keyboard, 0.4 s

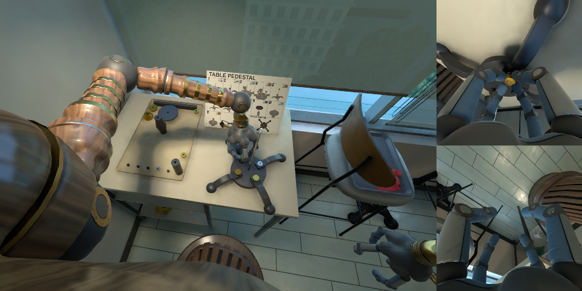R 556 768 31, 0 100 0, -95 0 31, 80, tips 0 -50 179, 50 0 179, 0 50 179, -50 0 179. L 117 772 447, 12 95 -27, -9 28 95, 22, tips 0 21 178, 20 -2 177, -2 -21 178, -22 0 178. Base. Camera 1701, 0 84 55, 100 0 0

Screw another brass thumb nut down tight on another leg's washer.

R> x1 L> i5 e38 l11 x16 index 2 2 1 middle 1 0 0 ring 0 -1 0
